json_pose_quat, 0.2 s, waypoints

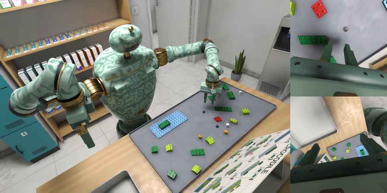R 440 -365 1152, -1 -1 -100, -96 29 0, 110. L 467 299 873, 0 -1 -100, -91 -43 1, 31. Base. Camera 855 -390 1542, -66 42 -62, 61 78 -13
{"right": {"position": [0.440, -0.365, 1.152], "rotation": [0.005, 0.595, -0.804, 0.001], "gripper": 0.110}, "left": {"position": [0.467, 0.299, 0.873], "rotation": [0.005, 0.844, -0.536, 0.003], "gripper": 0.031}, "base": [0.000, 0.000, 0.000]}

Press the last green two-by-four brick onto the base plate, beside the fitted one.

{"left": {"position": [0.477, 0.352, 0.870], "rotation": [0.002, 0.869, -0.495, 0.001]}}
